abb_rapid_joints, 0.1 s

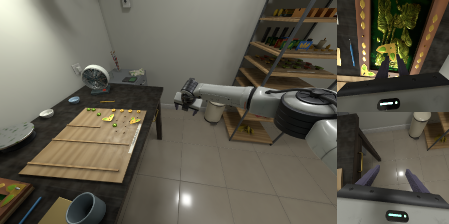R joints 92 4 -108 58 -108 59 79, 688 -21 86, 52 0 -85, -22 -97 -14, 96. L joints 87 131 -95 92 92 -81 -22, 91 695 85, 4 1 -100, -30 96 0, 26. Torso joints 299. Base. Camera 154 11 527, 75 10 -65, 14 -99 0
T_ROB_R: MoveAbsJ [91.8,3.6,-108.3,57.9,-107.7,58.5,79.1], vmax, fine, tool0;
T_ROB_R: g_MoveTo 96.1;
T_ROB_L: MoveAbsJ [87.2,130.7,-95.2,91.9,92.4,-80.5,-22.0], vmax, fine, tool0;
T_ROB_L: g_MoveTo 26.0;
Set_torso [299.4];
Set_base [0.0,0.0,0.0];

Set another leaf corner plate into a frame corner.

T_ROB_L: MoveAbsJ [87.6,130.4,-95.7,80.1,93.5,-81.7,-40.7], vmax, fine, tool0;
T_ROB_L: g_MoveTo 0.6;
